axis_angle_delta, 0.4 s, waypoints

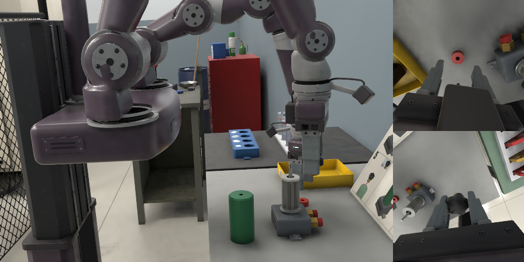R 406 -199 234, 1 0 -100, -34 -94 -1, 37. L 464 131 70, -2 0 -100, -58 -81 1, 56. Base. Camera 216 -947 496, -3 97 -24, 100 1 -6

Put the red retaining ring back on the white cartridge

right position: 0.0 0.0 0.0; gripper: 2.6
left position: 0.1 0.2 -5.5; rotation: 0.13 -0.99 0.10 0.6
